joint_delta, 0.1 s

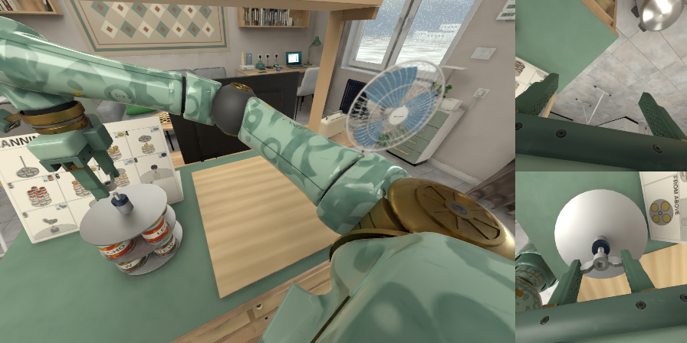R joints 109 16 -76 74 145 -138 -124, 565 -83 248, 0 0 -100, 82 -58 0, 53. L joints 90 64 -36 127 153 -153 120, 444 315 309, 43 -1 -90, -1 100 -1, 110. Torso joints 244. Base. Head -52 39. Camera 161 -67 489, 48 -61 -63, -78 -62 0

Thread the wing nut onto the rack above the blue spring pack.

R480502505511477509495487
